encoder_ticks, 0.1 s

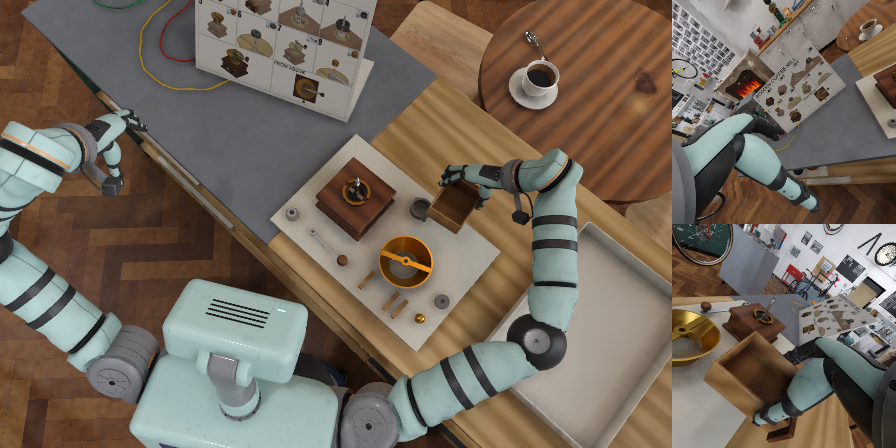R joints 124 82 -100 65 -58 98 92, 597 -327 135, -14 16 -98, 39 92 9, 74, tips 13 -3 105, 18 86 105, 4 83 106. L joints 153 83 -69 95 160 -143 105, 447 244 371, 0 0 -100, -100 0 0, 81, tips 13 10 103, 18 -89 104, 3 -90 105. Torso joints 105. Base. Camera 184 -148 1073, 30 6 -95, 22 -98 0
3463,2981,907,2789,1392,3164,3096,74,13,-3,105,18,86,105,4,83,106,3783,2988,1264,3127,3867,419,3244,81,13,10,103,18,-89,104,3,-90,105,105,0,0,2048

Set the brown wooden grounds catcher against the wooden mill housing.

3463,2981,907,2790,1392,3164,3096,60,15,30,104,17,70,108,4,72,106,3784,2989,1264,3128,3867,419,3244,81,13,10,103,18,-89,104,3,-90,105,105,0,0,2048
